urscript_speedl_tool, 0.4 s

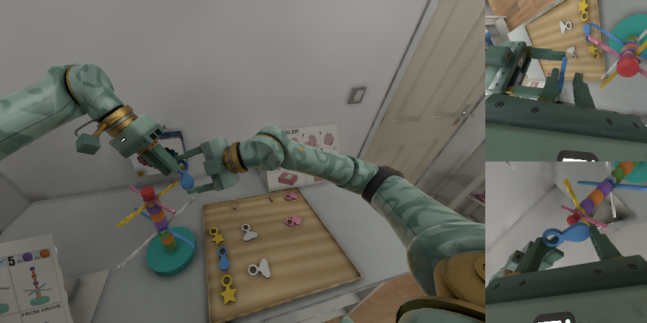R -136 263 329, -91 41 11, 31 82 -49, 75. L -172 242 323, 53 85 -2, -80 51 30, 25. Base. Head -27 34. Camera 616, 0 57 82, 100 0 0

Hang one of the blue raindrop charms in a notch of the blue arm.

speedl(in_tool([-0.001, 0.000, 0.001, 0.00, 0.00, 0.00]), a=5) # right
rq_move(104) # right
speedl(in_tool([0.002, -0.003, 0.020, 0.00, 0.01, 0.02]), a=5) # left
rq_move(198) # left
set_base([0.000, 0.000, 0.000])
set_head([0.00, 0.00])
